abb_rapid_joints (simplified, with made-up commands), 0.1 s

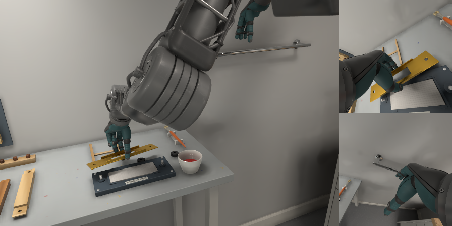R joints 99 29 -104 132 -127 90 -57, 409 -23 394, 6 12 -99, 97 -24 3, 96, tips 15 -12 123, 21 106 124, 4 106 125, -13 107 122. L joints -31 34 11 105 24 -50 20, 340 468 65, -14 0 -99, -95 -27 14, 45, tips 15 -16 124, 23 -76 125, 6 -76 126, -10 -42 57. Torso joints 605. Camera -428 551 477, 89 -29 -35, -33 -94 -5
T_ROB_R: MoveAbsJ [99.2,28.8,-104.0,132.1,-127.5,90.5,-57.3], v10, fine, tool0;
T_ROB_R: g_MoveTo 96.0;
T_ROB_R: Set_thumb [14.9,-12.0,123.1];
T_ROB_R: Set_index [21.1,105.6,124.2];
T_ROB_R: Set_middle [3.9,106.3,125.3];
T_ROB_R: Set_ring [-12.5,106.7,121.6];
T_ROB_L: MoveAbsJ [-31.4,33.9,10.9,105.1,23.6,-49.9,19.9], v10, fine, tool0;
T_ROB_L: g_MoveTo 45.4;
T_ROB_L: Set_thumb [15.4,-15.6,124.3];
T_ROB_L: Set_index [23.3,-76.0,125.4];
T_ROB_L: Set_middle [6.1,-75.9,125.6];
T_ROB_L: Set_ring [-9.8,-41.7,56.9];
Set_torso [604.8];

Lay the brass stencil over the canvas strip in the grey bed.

T_ROB_R: MoveAbsJ [99.2,28.7,-104.0,132.0,-127.5,90.5,-57.3], v10, fine, tool0;
T_ROB_L: MoveAbsJ [-40.6,36.3,13.0,108.6,29.3,-39.8,13.8], v400, fine, tool0;
T_ROB_L: g_MoveTo 30.3;
T_ROB_L: Set_thumb [16.4,-33.6,121.3];
T_ROB_L: Set_index [22.6,-66.6,123.3];
T_ROB_L: Set_middle [5.5,-65.7,122.4];
T_ROB_L: Set_ring [-9.8,-42.4,55.6];
